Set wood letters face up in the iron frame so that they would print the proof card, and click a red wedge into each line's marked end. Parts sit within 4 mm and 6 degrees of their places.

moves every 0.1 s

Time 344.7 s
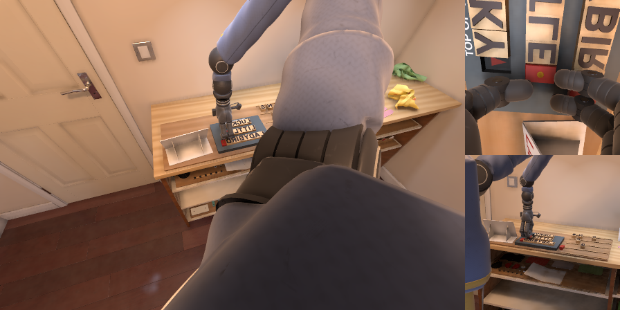C551 R489666419500600500529500404019t500478659i515521660m485519660e556492407 E441551

R500501499t500503500
R501502499t500500499i500499499m500498499
R501503499t500501500i500499500m500499500
R500504499t500500499
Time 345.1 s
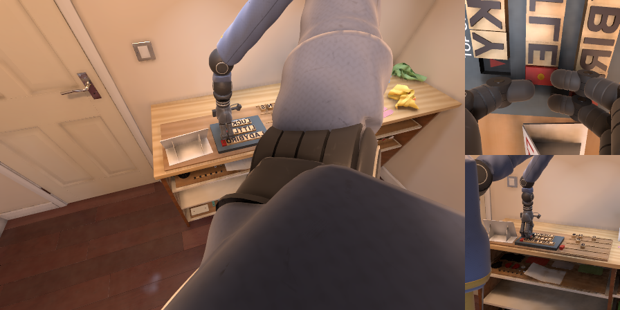C551 R489667419500600500529500404015t500480659i515518660m485517660e556494407 E441551

R500504498t500502499i500497500m500498499
R500505498t500504498i500496499m500497498
R500506499t500503499
R501507499
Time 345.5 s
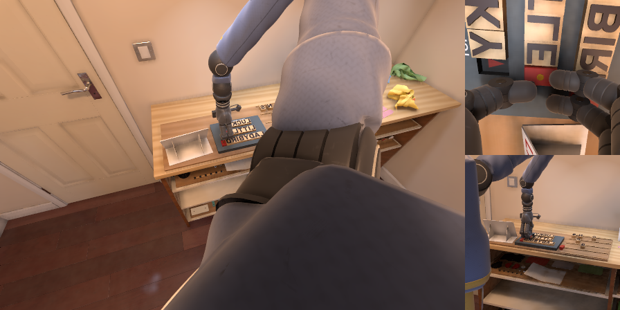C551 R489668420500600500529500404010t500483656i515516658m485515659e555495408 E441551

Ri500498501m500499500
R500506500t500500501
hold
hold
R500500499
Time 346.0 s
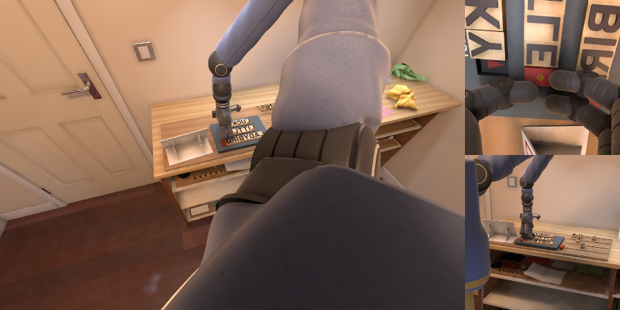C551 R489669420500600500529500404009t500484655i515516656m485514658e554495409 E441551

R501493499t500499502m500501501
R501488499i500499502
R504484498
R515479498500501500500t500497501i500504501m500504500e512484489
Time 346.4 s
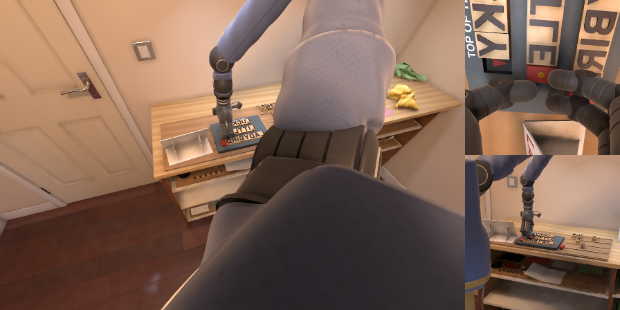C551 R491664419500600500529500404009t500483657i515515659m485514659e557491405 E441551

R527476500500502500500t500491502i500510501m500510501e519479484
R543483501500504500500t500487502i500514501m500514501e526481482
R555493502500505500500t500489501m500512501e528485482
R564499504500505500500m500507500e527485481
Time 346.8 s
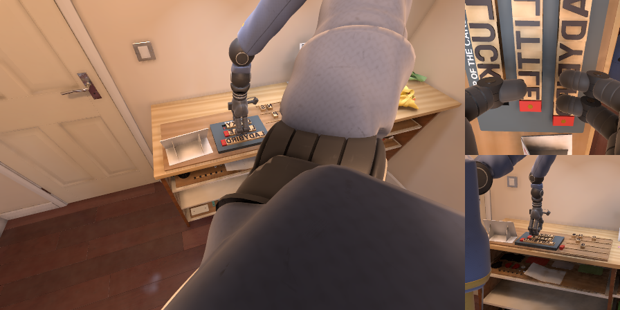C551 R510659420499600500523500403035t500470659i515528660m485528660e567482398 E441551

R565499504500505499500
R566499503500505499500
R564501502500506500500
R561504502500505500500e515495489
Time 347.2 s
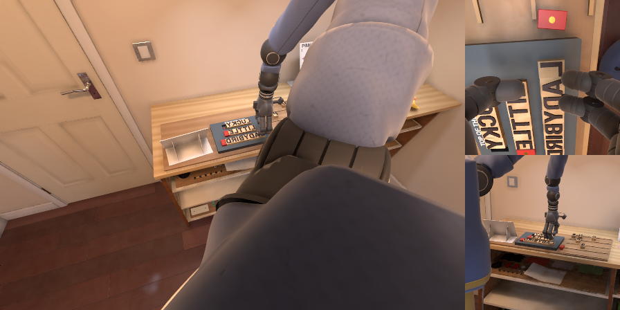C551 R537659422499600500516500401038t500469659i515529660m485529660e577475389 E441551

R556507502500505499500e510499495
R542509502
R528510500500502499500
R513507499
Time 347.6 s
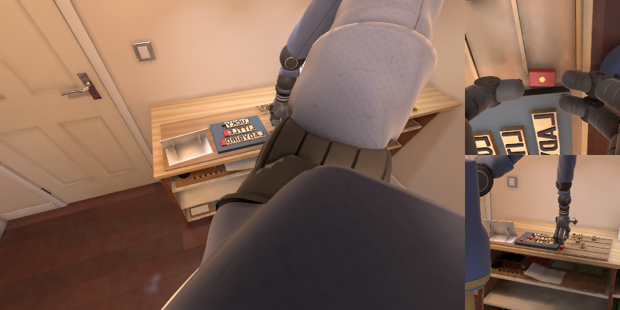C551 R553664423499600499512499401038t500469659i515529660m485529660e580475387 E441551

R504503499
hold
hold
hold
hold
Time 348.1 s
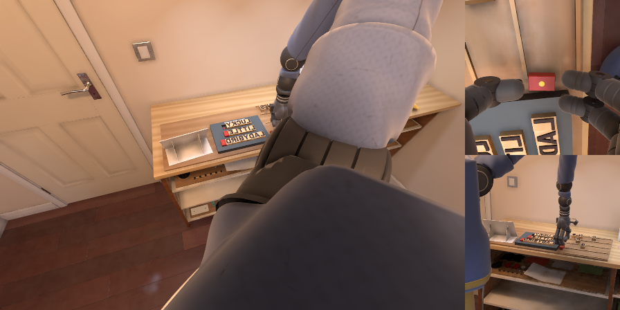C551 R553665423500600500512500401038t500469659i515529660m485529660e581476388 E441551

hold
hold
R501499498
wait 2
R500498499
hold
R500501499501499500500
R500505499501498500500
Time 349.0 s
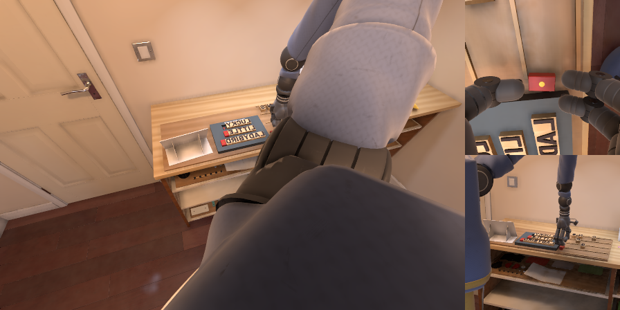C551 R553665423500600500512500401038t500469659i515529660m485529660e581476388 E441551

R500509499500497500500
R500512500500497500500
R499511499
R499507499
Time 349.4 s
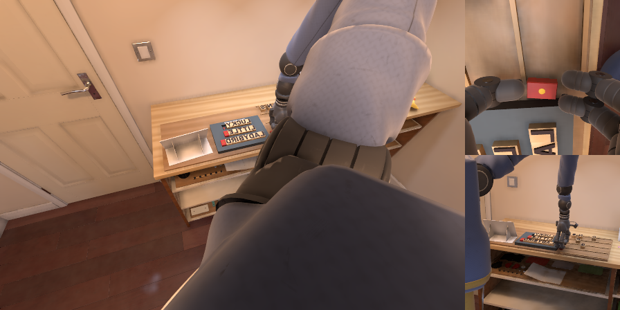C551 R553670423500600500516500401038t500469659i515529660m485529660e581481390 E441551

hold
hold
Rt500506500i500496500m500496500
Rt500507500i500495500m500495500
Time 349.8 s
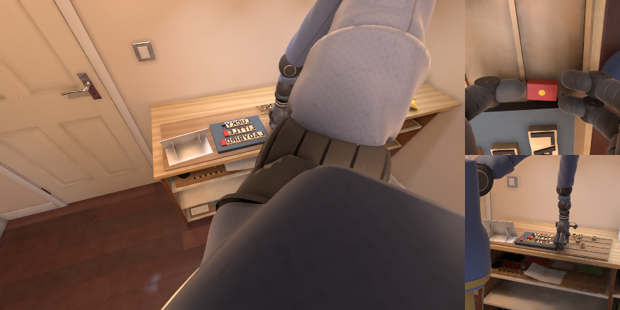C551 R553671423500600500516500401038t500469659i515529660m485529660e581482391 E441551

Ri500495500m500495500
Ri500495500m500495500
Rt500499499i500500499m500499499
Rt500500498i500500499m500498498
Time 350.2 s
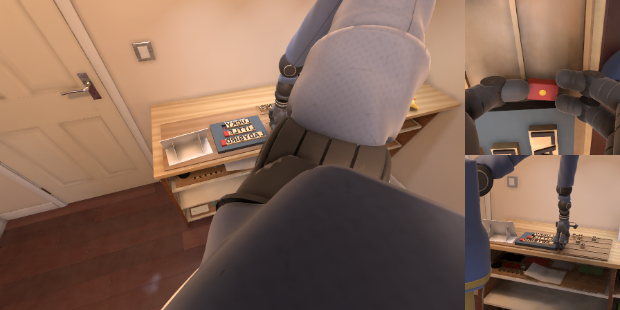C551 R553671423500600500516500401028t500474659i515523660m485526661e581481391 E441551

hold
Rt500502499i500498500m500498500
hold
hold
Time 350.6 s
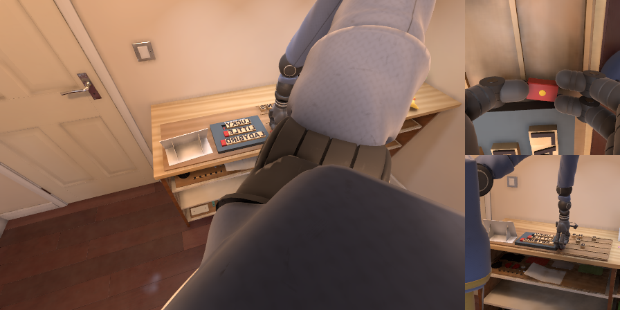C551 R553671423500600500516500401028t500474658i515523659m485525659e581482391 E441551

Rm500498500
R501498499t500502500m500497500
R501493499
R500485499
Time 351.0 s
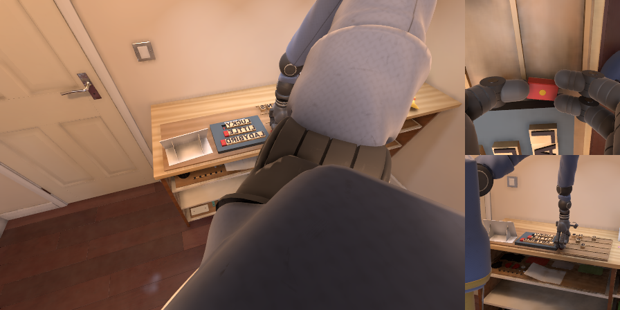C551 R553669423500600500516500401027t500474659i515522659m485525661e581481390 E441551

R497472498500503500500
R493464498500508500500
R485471500500520500500
R476484503500531501500e503503499
